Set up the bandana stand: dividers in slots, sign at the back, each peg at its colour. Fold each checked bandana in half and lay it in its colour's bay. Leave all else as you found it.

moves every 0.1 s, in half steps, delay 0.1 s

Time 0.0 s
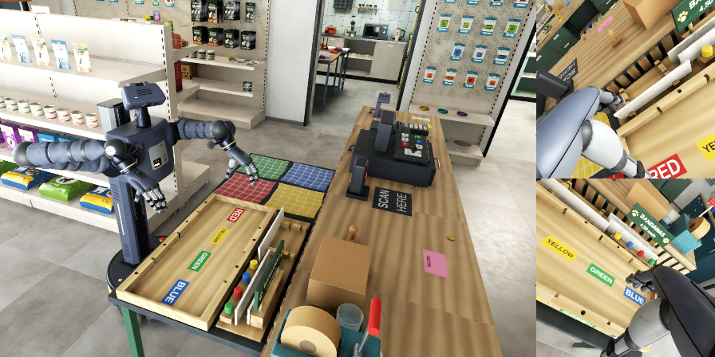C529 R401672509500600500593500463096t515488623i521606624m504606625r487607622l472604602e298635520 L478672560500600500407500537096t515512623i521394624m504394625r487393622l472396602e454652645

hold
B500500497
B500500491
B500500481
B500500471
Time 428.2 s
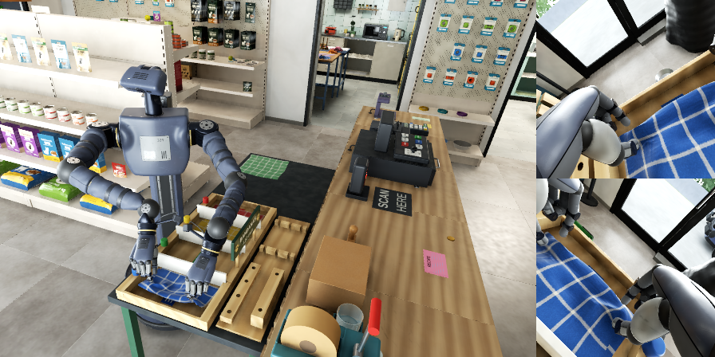C529 R410715465510599492493493400012t515528624i515566626m506544574r490540566l478539560e333647518 L449715448490599496533507594012t515472624i515435625m507456574r490460566l479461560e474671550

R500468502 L498466501
R498476500 L500474500
R498482500e500486500 L500484502
R500490500e502488500 L500492500
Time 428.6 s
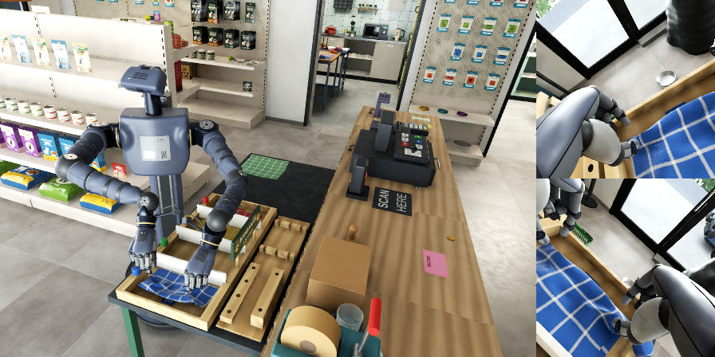C529 R410708465510599492493493400012t515528624i515566626m506544574r490540566l478539560e332644518 L449708448490599496533507594012t515472624i515435625m507456574r490460566l479461560e475668550

L500496500
hold
hold
R500492502 L500492502
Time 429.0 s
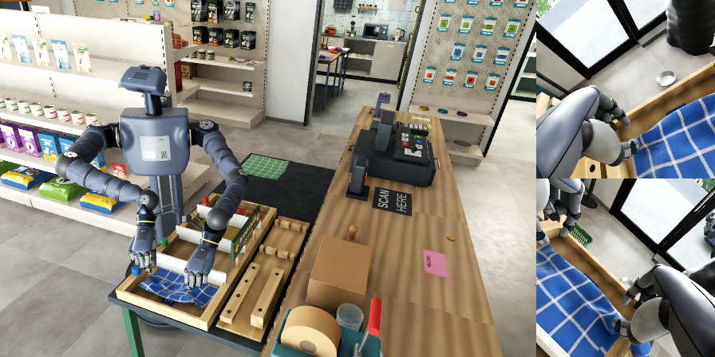C529 R410707465510599492493493400012t515528624i515566626m506544574r490540566l478539560e332643518 L449707448490599496533507594012t515472624i515435625m507456574r490460566l479461560e476668550

R499484504 L500484502
R499470504 L501470504
R499458506 L501458506
R498448508 L498446508
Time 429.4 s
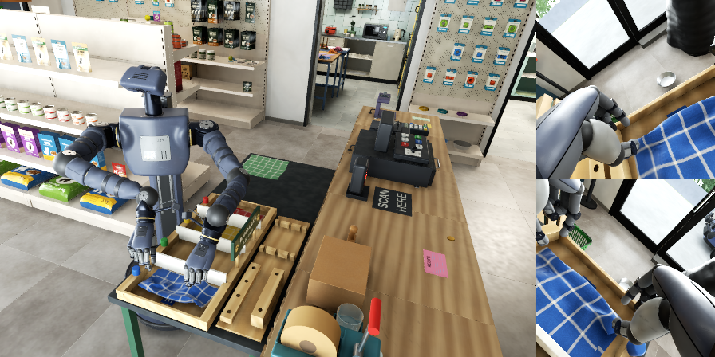C529 R410702466510599492493493400012t515528624i515566626m506544574r490540566l478539560e331641518 L449702449490599496533507594012t515472624i515435625m507456574r490460566l479461560e476667550

R500442510t500496500i500504500 L498442510t500504500i500496500
R503440515500502498500t500488500i500512500e495464505 L501442515502502500500t500513500i500487500
R503446521500504498500t500483500i500517500e499462506 L506446520t500517500i500483500
R509454531502508499500 L510452529501502502500
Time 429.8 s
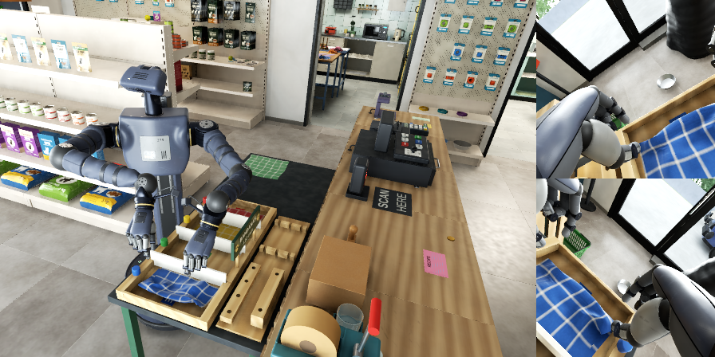C529 R410690469511599492492493401023t515521625i515573626m506544574r490540566l478539560e329635519 L449690451490599497534506594023t515479625i515426625m507456574r490460566l479461560e479662551

R513460540502512499500 L514460538503504503500
R519466550503514497500 L518468545505504503500
R520470554503516497500 L519470550505506503500
R520472556503518497500 L518472554505506503500e540494532
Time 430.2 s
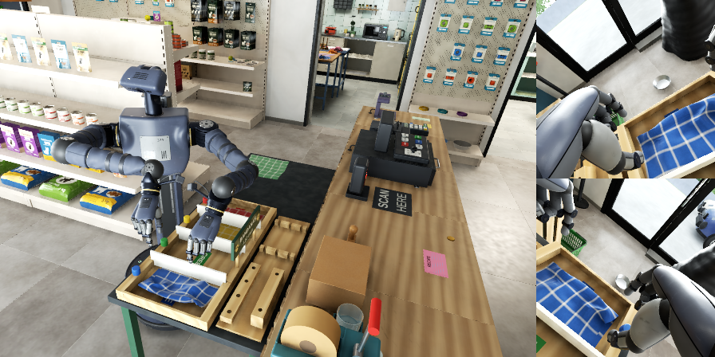C529 R414682478513599493483495402038t515511624i515583626m506544574r490540566l478539560e331629520 L452682460488599499536505593038t515489624i515417625m507456574r490460566l479461560e485660555

R520472556501518496500 L520472554505506503500e540488532
R522472556501518496500 L520472554505506503500e536492531
R522472556503518497500 L521472552505506503500
R520474556503518497500 L521472552505506503500
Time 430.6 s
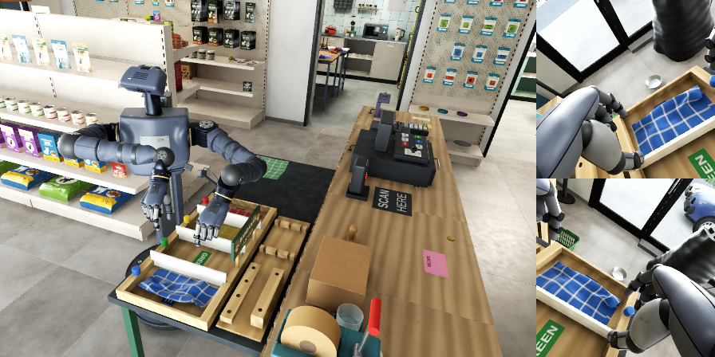C529 R418676489514599492470496405038t515510624i515583626m506544574r490540566l478539560e337625522 L456676472486599503540503592038t515489624i515417625m507456574r490460566l479461560e493659561

R520472554503516497500e530476513 L519474550506506501500
R519474550503516497500 L516476547506504501500
R515478542503514497500 L513478540503504503500
R511486531502510499500 L512484529
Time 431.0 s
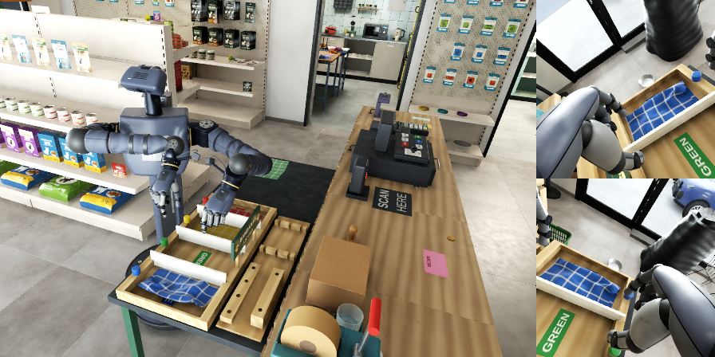C529 R422671501516598492458499409038t515510624i515583626m506544574r490540566l478539560e344621525 L459671482484599507543501590038t515489624i515417625m507456574r490460566l479461560e499657568

R506492518500506498500 L508492516502502500500
R502496509 L503496507
hold
hold
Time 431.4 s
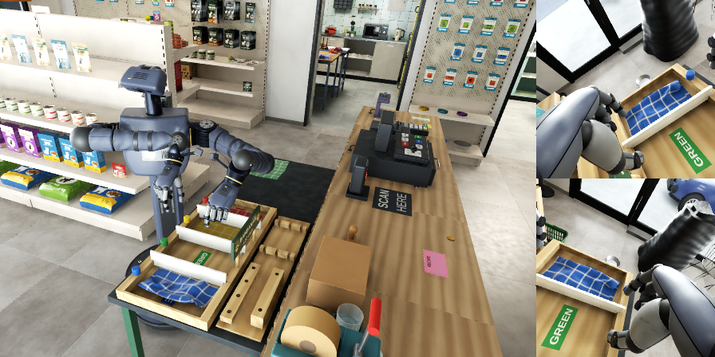C529 R423669504517598491455500411038t515510624i515583626m506544574r490540566l478539560e346620526 L461669485484598508544500590038t515489624i515417625m507456574r490460566l479461560e501657570

R500500500
hold
B500500503
B500500509
B500500516
B500500523
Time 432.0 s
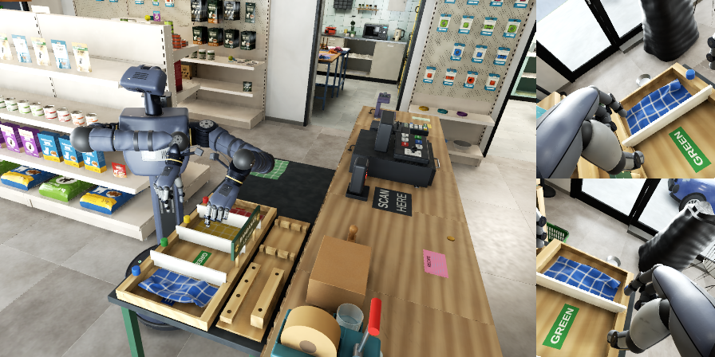C529 R424669505517598492456500410038t515510624i515583626m506544574r490540566l478539560e347620525 L462669486484598508543500590038t515489624i515417625m507456574r490460566l479461560e501657571

L503500503 B500500529
R502500500 B500500535
B500500541
R501500502 B500500547
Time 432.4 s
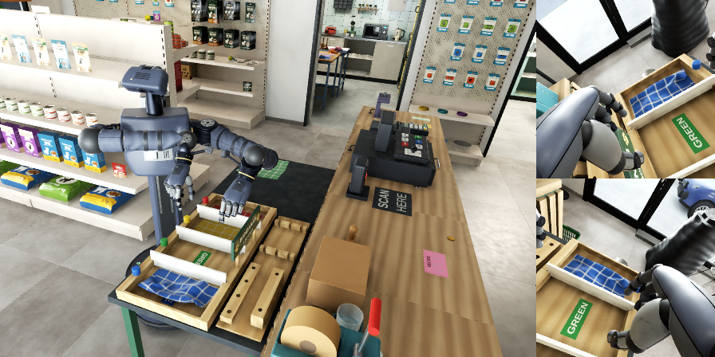C529 R434669509518598493463500407038t515510624i515583626m506544574r490540566l478539560e356620523 L473669494483598507536500593038t515489624i515417625m507456574r490460566l479461560e506657582

B500500552
L501500502 B500500557
B500500562
B500500567
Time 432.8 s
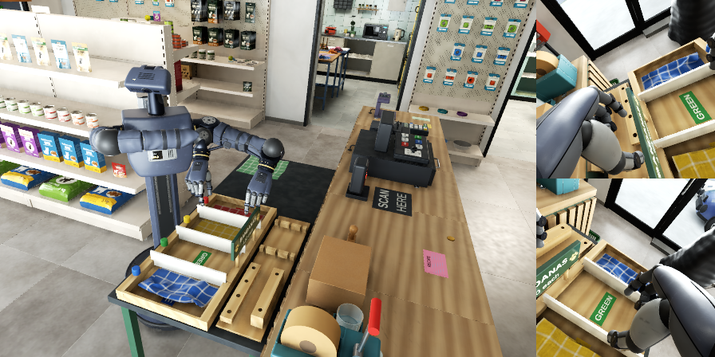C529 R452669519519598496478500402038t515510624i515583626m506544574r490540566l478539560e372620522 L493669510482598504521500598038t515489624i515417625m507456574r490460566l479461560e511657602

B501500571
B501500574
B500500577
R501498502500498500500 B500500580
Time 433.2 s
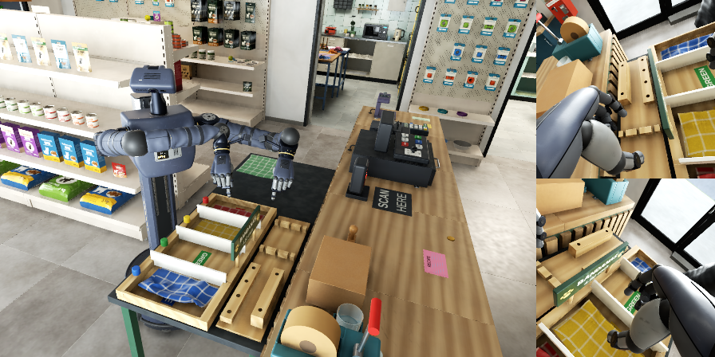C529 R472669537519598500498500400038t515510624i515583626m506544574r490540566l478539560e394620523 L514669536482598500500500600038t515489624i515417625m507456574r490460566l479461560e513657630

R500498502 L499498504 B500500583
B500500585
R500500500 B500500586
B501500586
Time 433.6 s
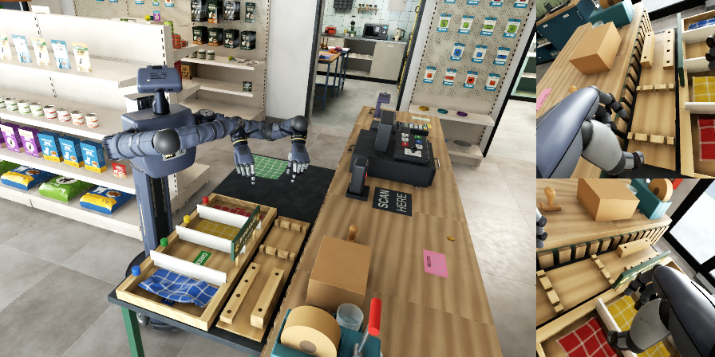C529 R491669563518598505524500403038t515510624i515583626m506544574r490540566l478539560e418620530 L532669573482598496476500597038t515489624i515417625m507456574r490460566l479461560e508657664

B501500587
B500500587
B500500587
B500500585
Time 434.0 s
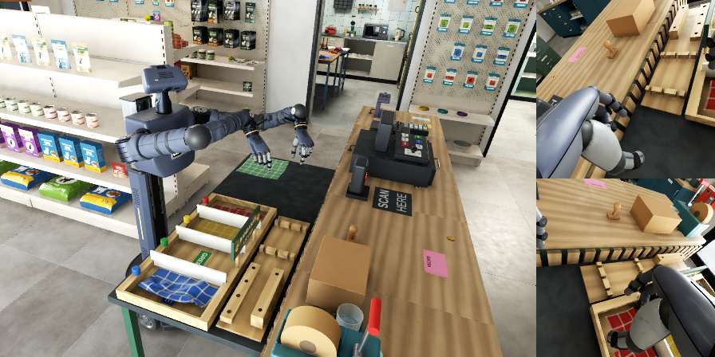C529 R504669594516598509548500412038t515510624i515583626m506544574r490540566l478539560e442620544 L541669614484598491452500588038t515489624i515417625m507456574r490460566l479461560e495657696

B500500584
B500500581
B501500579
B501500575
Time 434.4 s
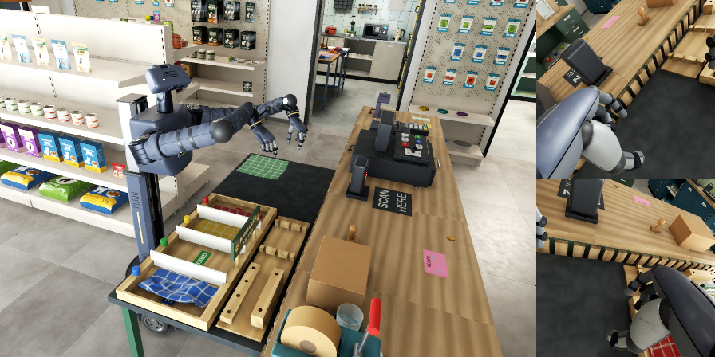C529 R508669627514598513568500426038t515510624i515583626m506544574r490540566l478539560e460620563 L539669655487598488432500573038t515489624i515417625m507456574r490460566l479461560e474657723

B500500572
R499500498 B500500568
L499498498 B500500564
B500500559
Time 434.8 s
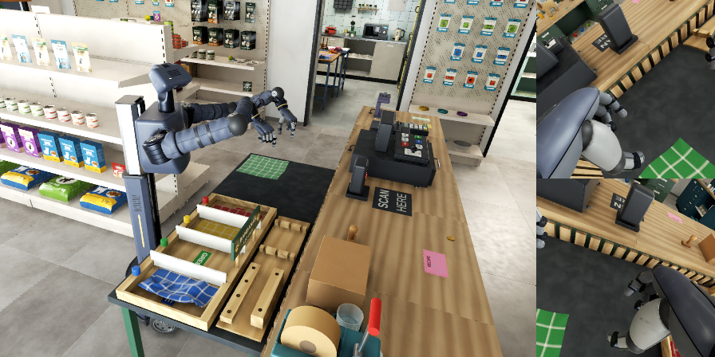C529 R505669655511598515582500443038t515510624i515583626m506544574r490540566l478539560e472620582 L529669690490598485418500557038t515489624i515417625m507456574r490460566l479461560e451657742

B500500554
L500500498 B500500548
B500500542
B500500536
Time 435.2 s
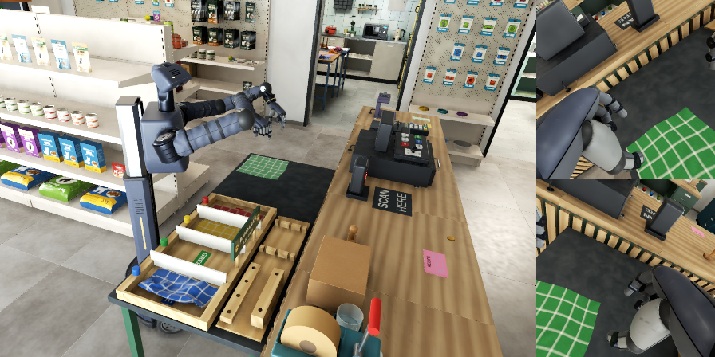C529 R499669676508598517590500457038t515510624i515583626m506544574r490540566l478539560e479620598 L517669714492598484410500543038t515489624i515417625m507456574r490460566l479461560e432657752

B500500531
R501500496 B500500525
R501500496500502500500 L502500499 B500500518
L503500497 B500500511
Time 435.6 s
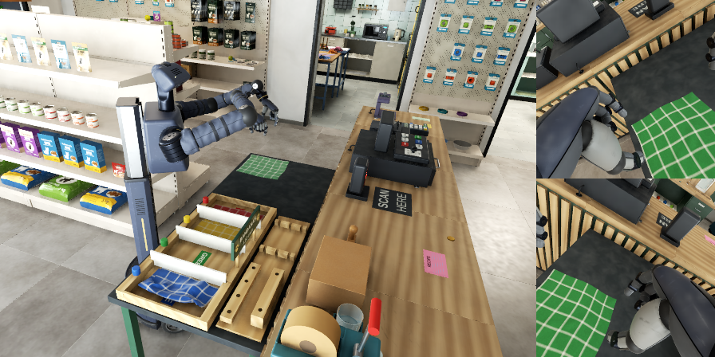C529 R494669687506598518594500466038t515510624i515583626m506544574r490540566l478539560e481620608 L508669726494598483406500534038t515489624i515417625m507456574r490460566l479461560e419657757

hold
hold
L500498498
hold
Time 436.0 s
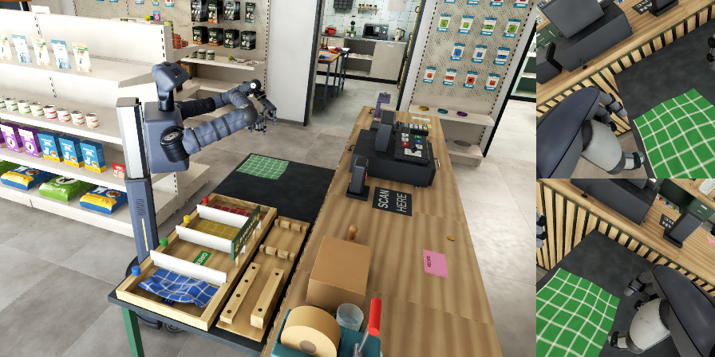C529 R493669689506598518594500467038t515510624i515583626m506544574r490540566l478539560e481620610 L507669729494598483405500532038t515489624i515417625m507456574r490460566l479461560e417657758

hold
hold
R500508500 L500508500
R500518498 L500518498
R500536498 L500536498
